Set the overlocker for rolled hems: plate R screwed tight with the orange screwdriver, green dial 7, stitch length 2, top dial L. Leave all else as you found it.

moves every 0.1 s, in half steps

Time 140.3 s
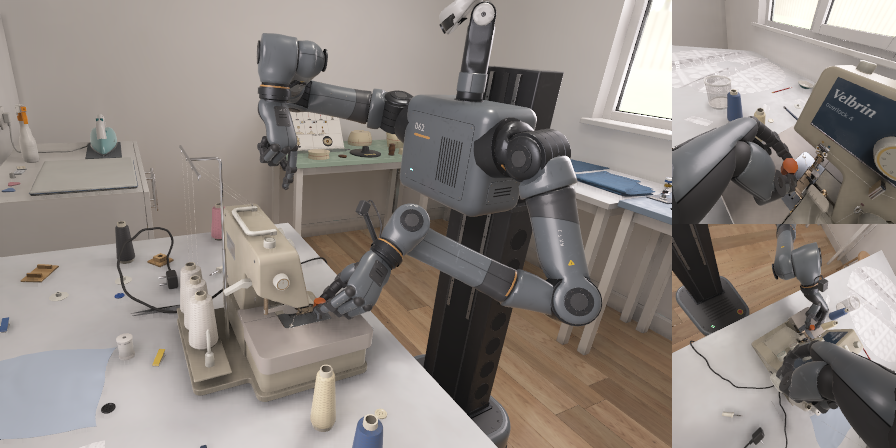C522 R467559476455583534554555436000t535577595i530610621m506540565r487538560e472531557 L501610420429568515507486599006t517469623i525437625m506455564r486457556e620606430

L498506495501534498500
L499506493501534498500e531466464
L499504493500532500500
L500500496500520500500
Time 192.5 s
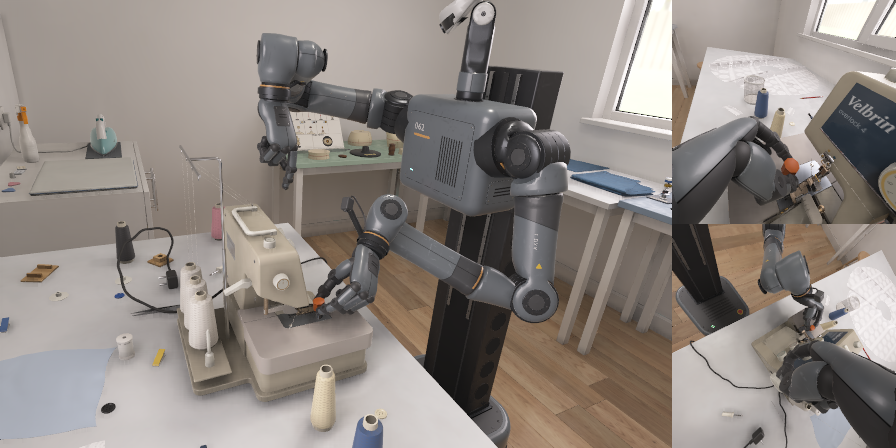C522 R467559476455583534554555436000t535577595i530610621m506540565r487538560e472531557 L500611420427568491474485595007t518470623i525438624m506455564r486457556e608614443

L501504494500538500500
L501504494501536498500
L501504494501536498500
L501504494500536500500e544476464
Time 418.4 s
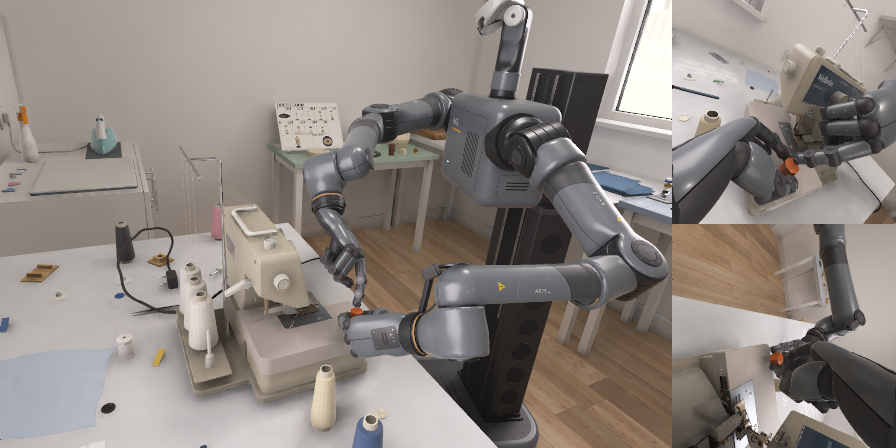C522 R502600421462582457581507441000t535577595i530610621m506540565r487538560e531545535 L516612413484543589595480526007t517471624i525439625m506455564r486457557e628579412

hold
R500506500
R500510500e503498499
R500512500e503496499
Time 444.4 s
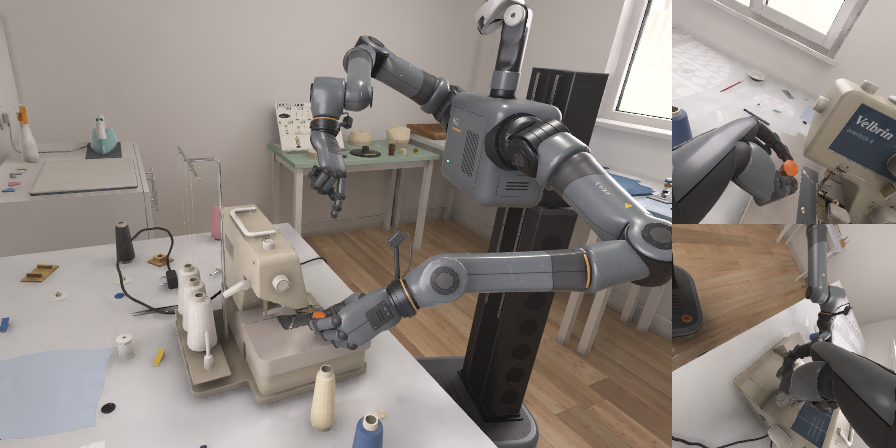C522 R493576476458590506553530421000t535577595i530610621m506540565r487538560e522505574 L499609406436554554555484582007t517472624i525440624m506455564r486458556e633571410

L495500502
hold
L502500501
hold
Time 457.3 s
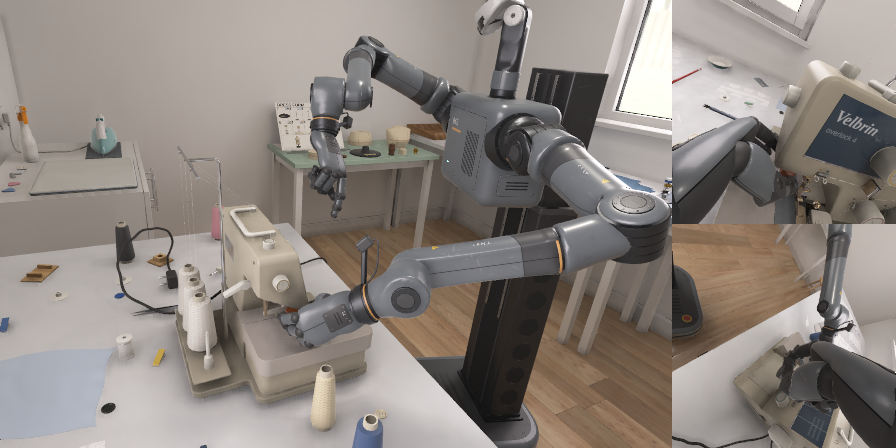C522 R494576477458590506553530421000t535577595i530610621m506540565r487538560e522505574 L487611411450552569572481566007t517471623i525440625m506455564r486458556e616556401

L500504500
L499504502
L500504500498502499500
hold
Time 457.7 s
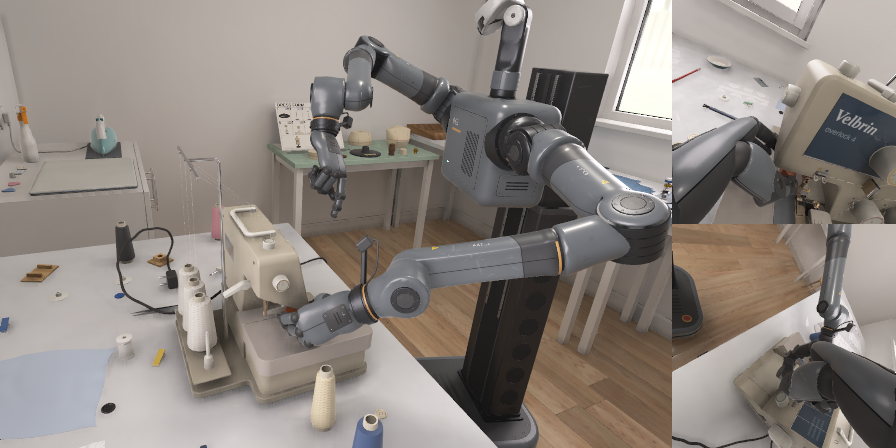C522 R494576477458590506553530421000t535577595i530610621m506540565r487538560e522505574 L487611411451553569573481566007t517471623i525440625m506455564r486458556e615556401

L499502497500502500500
hold
hold
hold
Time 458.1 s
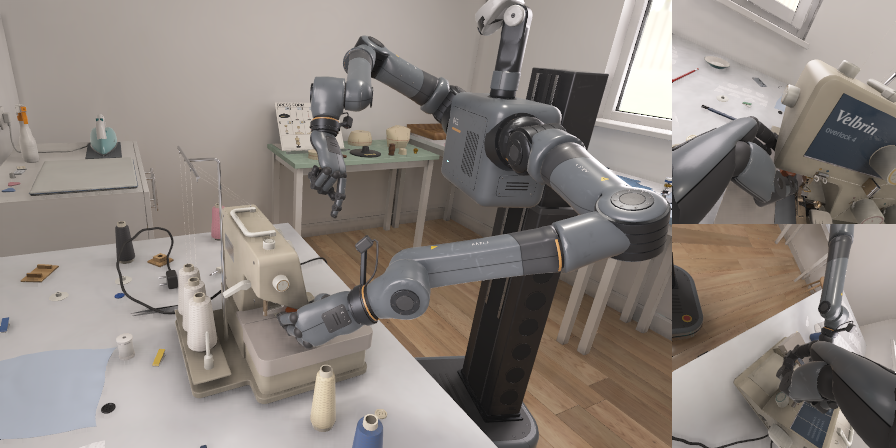C522 R494576477458590506553530421000t535577595i530610621m506540565r487538560e522505574 L487611411451552570573481565007t517472623i525440625m506455564r486458556e615555401

L501504498500502500500
L500504496
hold
L502502496499498497500
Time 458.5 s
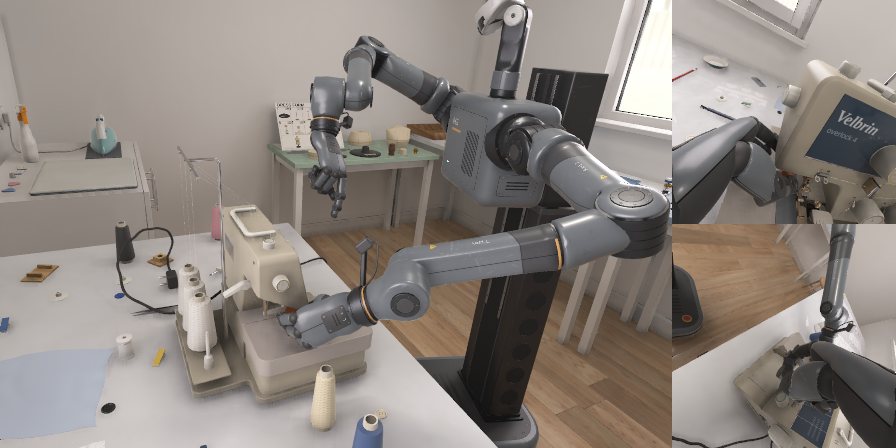C522 R494576477458590506553530421000t535577595i530610621m506540565r487538560e522505574 L487611411452552570574481565007t517472623i525440625m506455564r486458556e614554400

hold
L501504498500498500500
hold
hold
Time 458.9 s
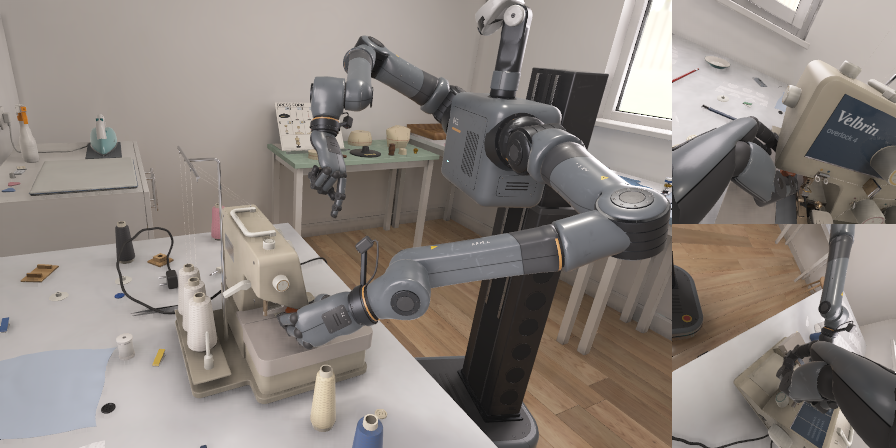C522 R494576477458590506553530421000t535577595i530610621m506540565r487538560e522505574 L487611411451552570573481565007t517472623i525440625m506455564r486458556e614554400

hold
L501504498500498500500
L500504500500496500500e504508502
Le498498499
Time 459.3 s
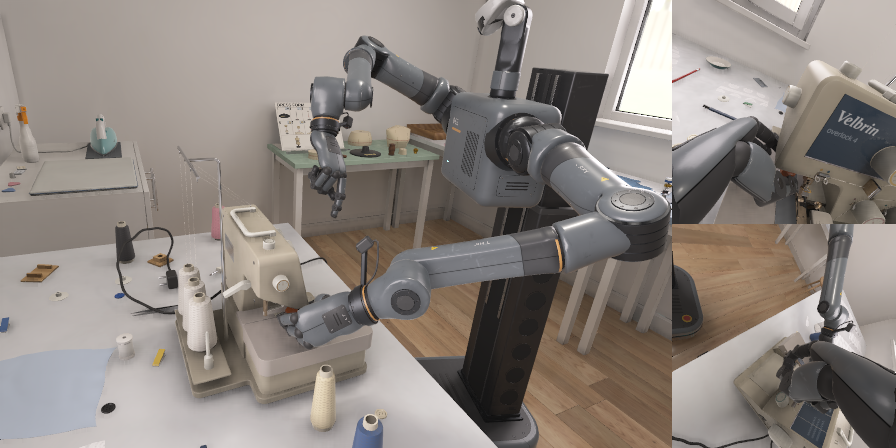C522 R494576477458590506553530421000t535577595i530610621m506540565r487538560e522505574 L487611411450552569573481566007t517472623i525440625m506455564r486458556e615555401

L499502497498502499500e495488497
Le495486497
hold
hold
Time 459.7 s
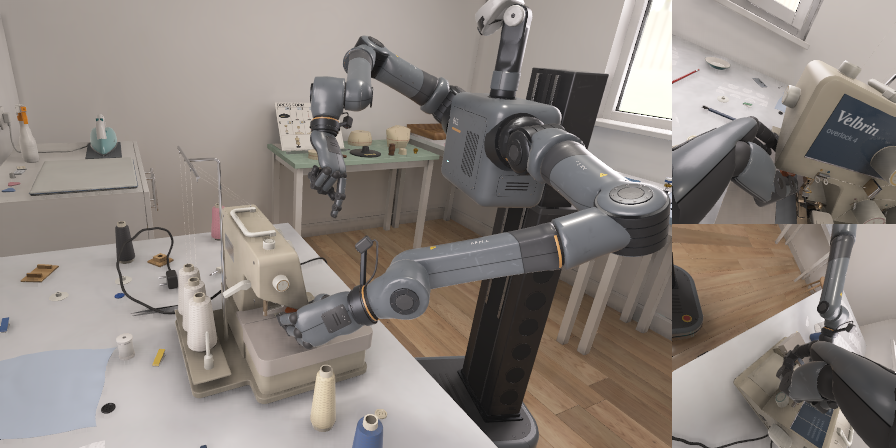C522 R493576477458590506553530421000t535577595i530610621m506540565r487538560e522505574 L487611411451553569573482566007t517472623i525440625m506455564r486458556e614553400

hold
hold
L499504497501506498500e492494498
L496504498501512498500e486488498
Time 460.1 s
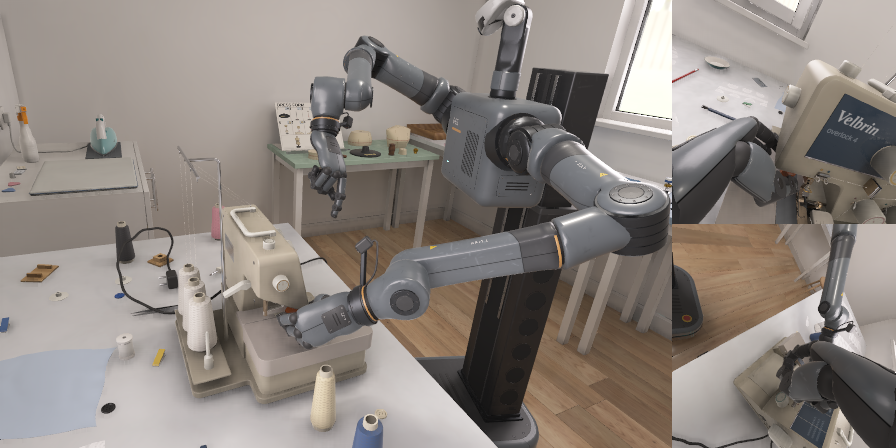C522 R494576477458590506553530421000t535577595i530610621m506540565r487538560e522505574 L487611411452553570574481564007t517472623i525440625m506455564r486458556e613552400

L496502498500512500500
L496502498500510500500
hold
L497502501t501484496
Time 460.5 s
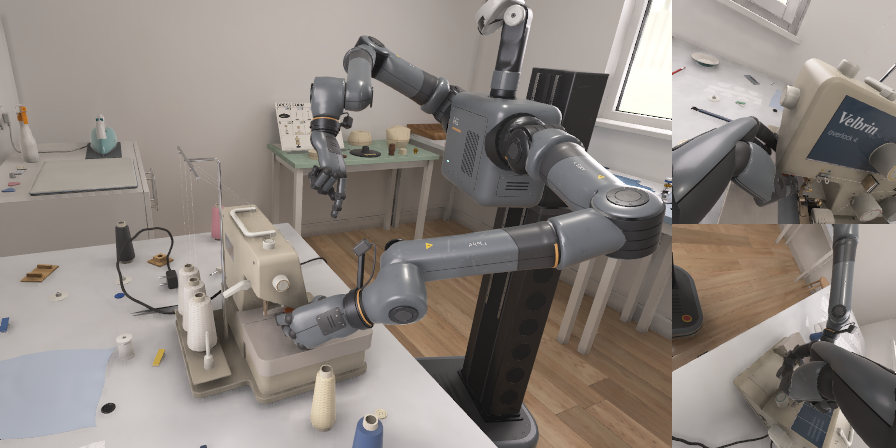C522 R494576476458590506553530421000t535577595i530610621m506540565r487538560e522505574 L487611411457552574578481559007t517472623i525440625m506455564r486458556e612554400

hold
L498502499
hold
hold
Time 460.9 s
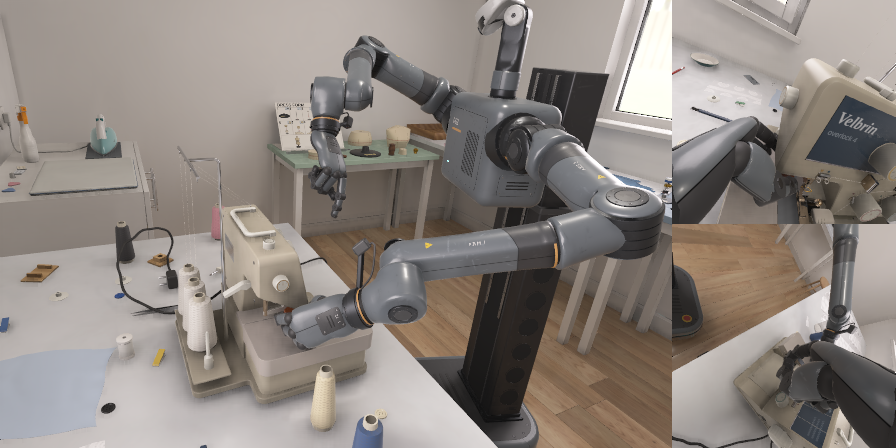C522 R494576476458590506553530421000t535577595i530610621m506540565r487538560e522505574 L486611411457553574578481559008t517472624i525440625m506455564r486458556e612554400

hold
L500502500500502500500
L503502499500504500500
L503502499500506500500
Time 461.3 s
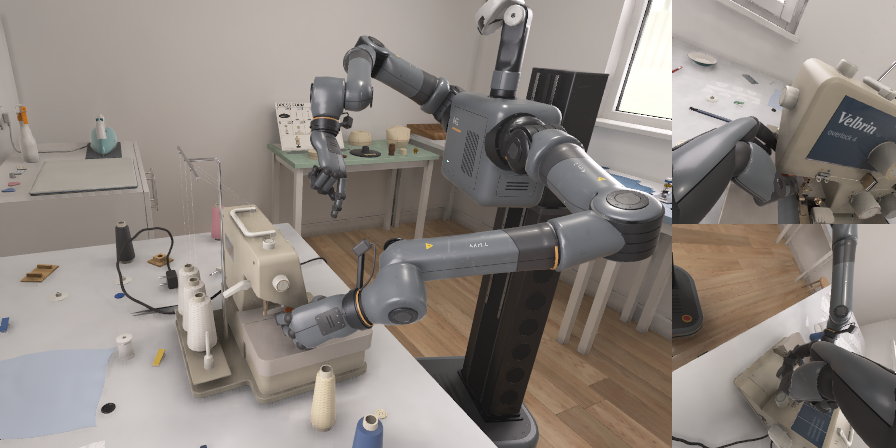C522 R494576476458590506553530421000t535577595i530610621m506540565r487538560e522505574 L487611411459552574580481558007t516472623i525440625m506455564r486458556e612555400

L504502500
L504504500500502500500
hold
hold
hold
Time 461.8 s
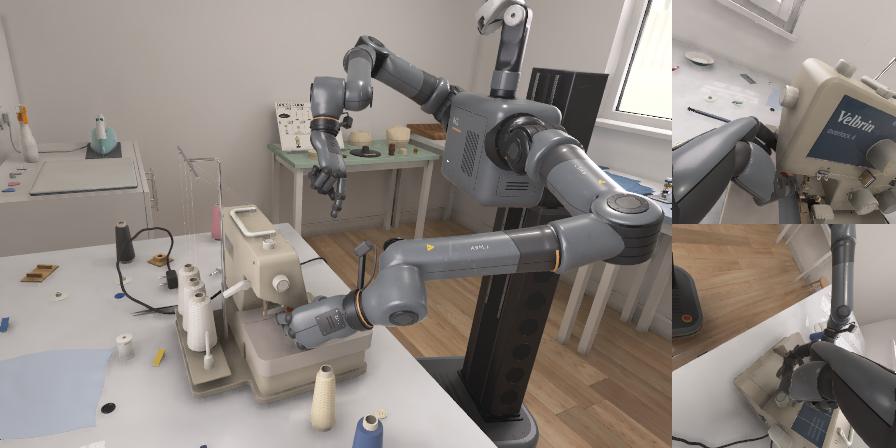C522 R493576477458590506553530421000t535577595i530610621m506540565r487538560e522505574 L487611411460552575581481556007t516471623i525440625m506455564r486458556e612557401

hold
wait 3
L500504500
L498504499
L498504499
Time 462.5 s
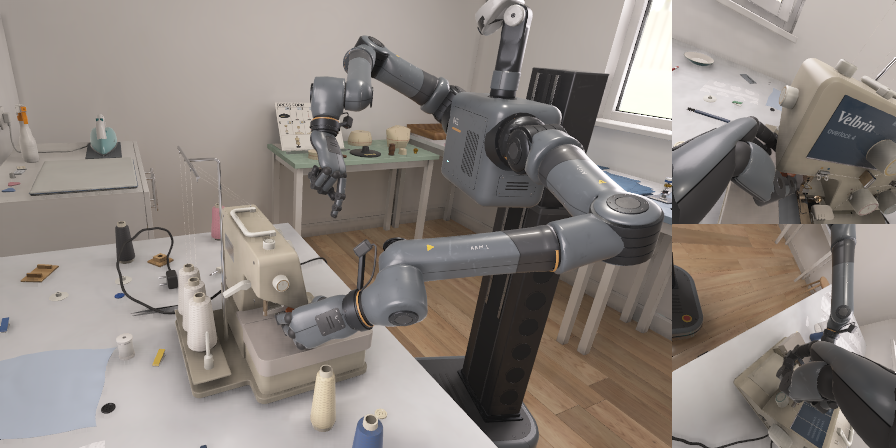C522 R494576477458590506553530421000t535577595i530610621m506540565r487538560e522505574 L487611411460552575581481556007t516471623i525440625m506455564r486458556e612557401

hold
hold
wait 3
L499504497500506500500
L497504496500514500500
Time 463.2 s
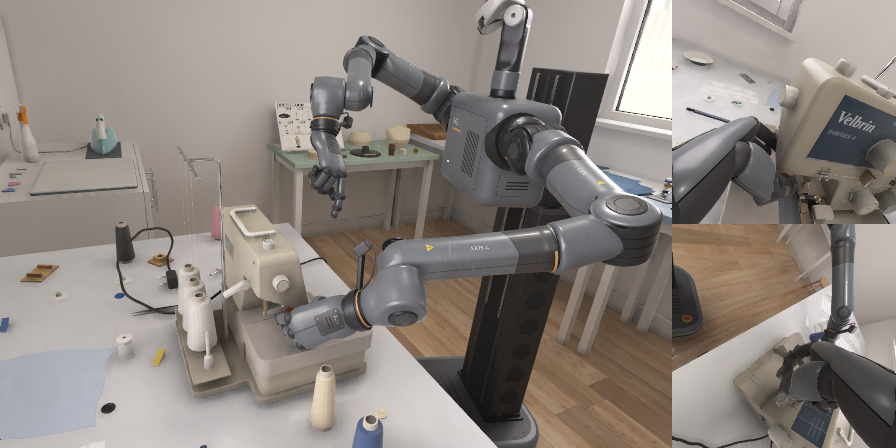C522 R494576477458590506553530421000t535577595i530610621m506540565r487538560e522505574 L487611411461552576581481555007t516472624i525440625m506455564r486458556e612558401

L496504498500518500500
L498504499500516500500
L500504500500510500500
hold
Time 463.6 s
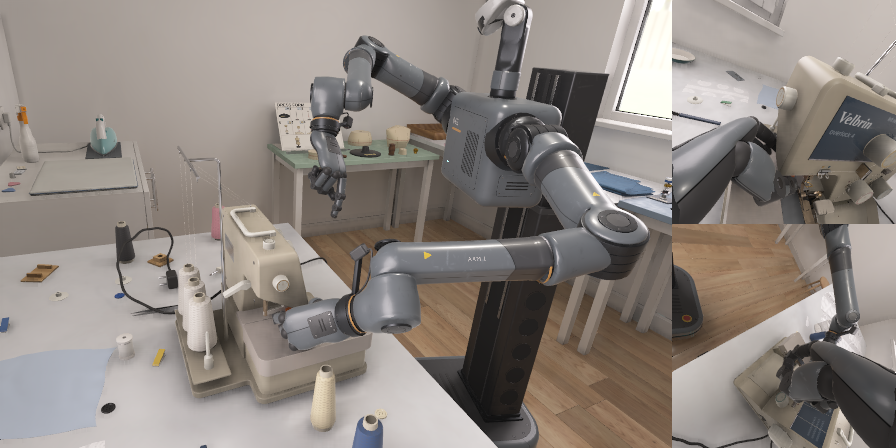C522 R494576476458590506553530421000t535577595i530610621m506540565r487538560e522505574 L487611411469552580587482546007t516472624i525440625m506455564r486458556e609564402

Lt503484495
hold
hold
L500502500499500497500
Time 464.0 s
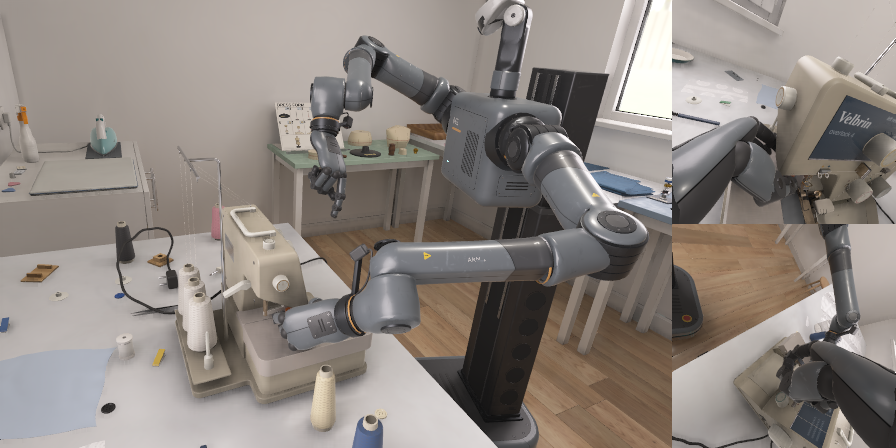C522 R494576476458590506553530421000t535577595i530610621m506540565r487538560e522505574 L487611411469552580587482546007t517471623i525440625m506455564r486458556e609564402

L500500500497500496500
hold
hold
Lt502488497i499511496
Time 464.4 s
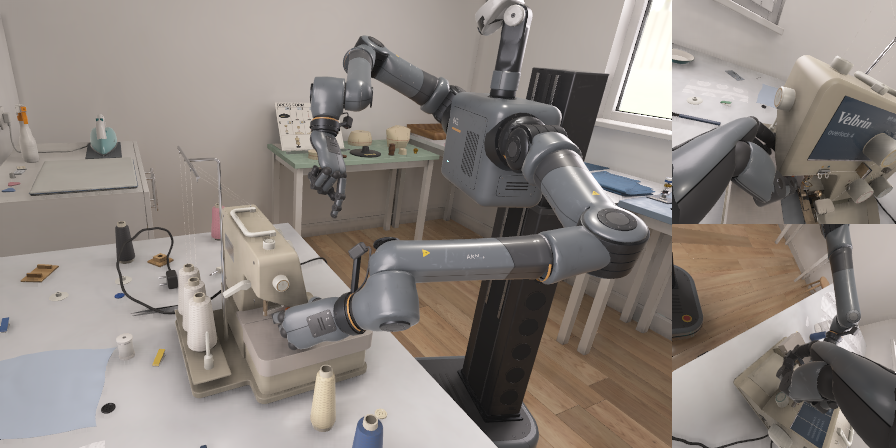C522 R493576476458590506553530421000t535577595i530610621m506540565r487538560e522505574 L487611411470553579587481546007t517471623i525440625m506455564r486458556e609563402

Lt501496499i500504499
Lt500501500i500499500
Lt500501500i500499500
Lt500502500i500498500
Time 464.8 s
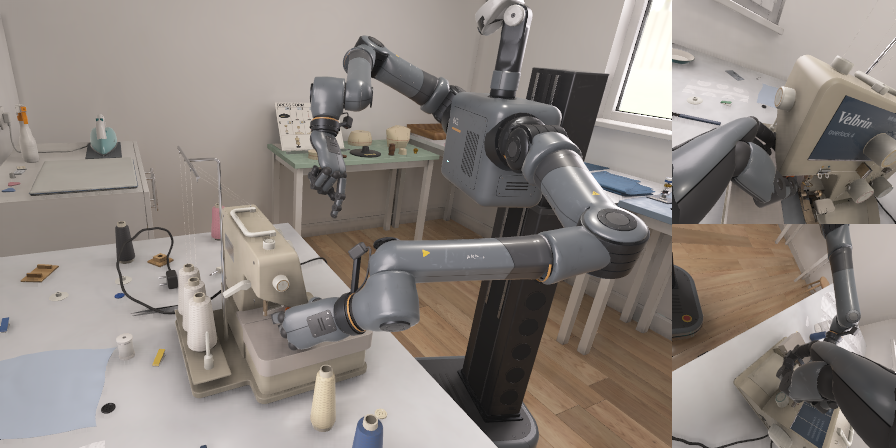C522 R493576476458590506553530421000t535577595i530610621m506540565r487538560e522505574 L487611411470553579587481546010t516473623i525438625m506455564r486458556e609563402

Lt500502500i500498500
Lt500504500i500497500
Lt500502500
Lt501500500i500496500m500501504r500501504
